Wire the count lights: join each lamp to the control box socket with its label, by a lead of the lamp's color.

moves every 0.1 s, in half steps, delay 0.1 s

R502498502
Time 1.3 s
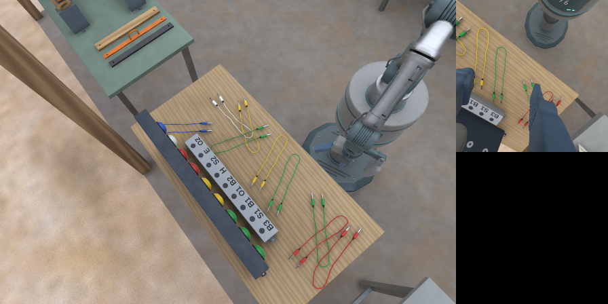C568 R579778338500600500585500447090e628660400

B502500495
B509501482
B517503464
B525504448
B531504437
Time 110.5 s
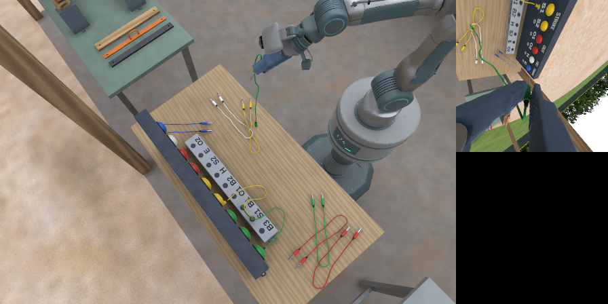C568 R502697388426566489445430454011e646657404

R539544479476512502500
R532548474472514503500
R527554467470516501500
R524560462469514499500
R521566456469512497500
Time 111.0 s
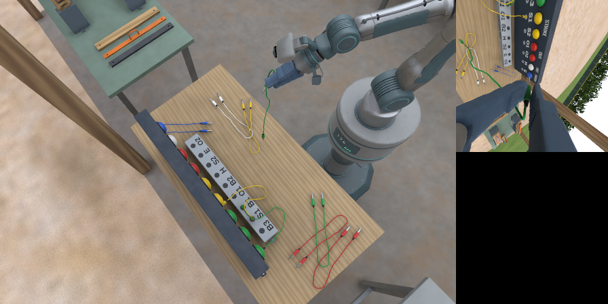C568 R510709382423562484442422476011e653658406

R520568450469510497500
R519570444471510495500
R519568442470510493500
R519568440470508493500
R516568439472508492500
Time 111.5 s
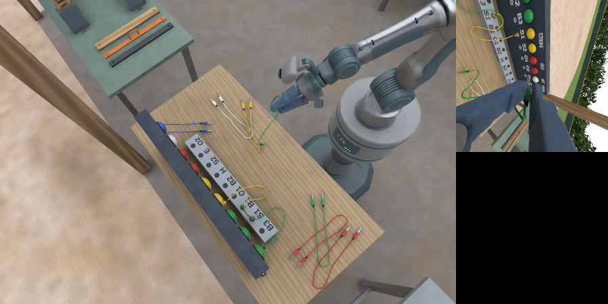C568 R515728367423559475438422506011e649658408

R514570437472508490500
R514568437474510490500
R512566437474510490500
R512564437476508490500
R510566436476508490500
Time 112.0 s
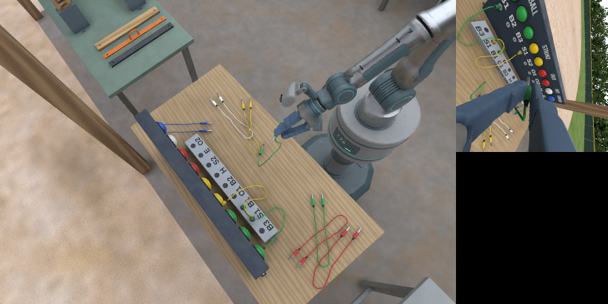C568 R517747352425558468434431530011e635656405

R508566436476510490500
R502566437478510489500
R502568437478510489500
R499568433478510491500
R497568432478512491500
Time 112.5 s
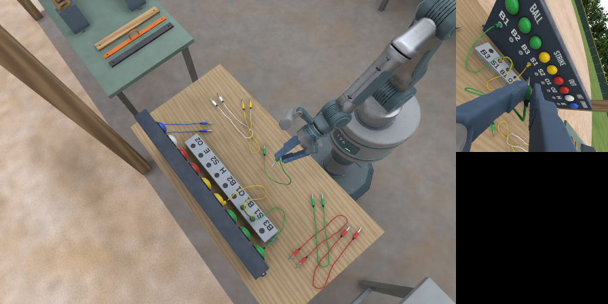C568 R518763337427558464432444547011e620657396

R491568431479512493500
R485566432477512496500
R483568432477512496500
R482568430477514496500
R478566427475514498500
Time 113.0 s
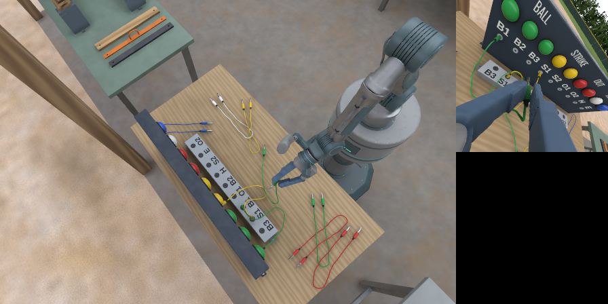C568 R514784317426555461436461566011e596667372

R471566424474514500500
R464564427476512504500
R460562432478510504500
R469554444482508503500
R481546459488504502500
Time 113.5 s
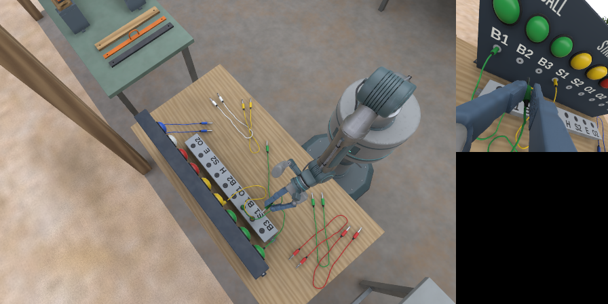C568 R506801298421546459445475580011e582685351

R489534467494500501500
R487526468496498501500
R473520458496498503500
R459516448495500505500
R463510458495500505500
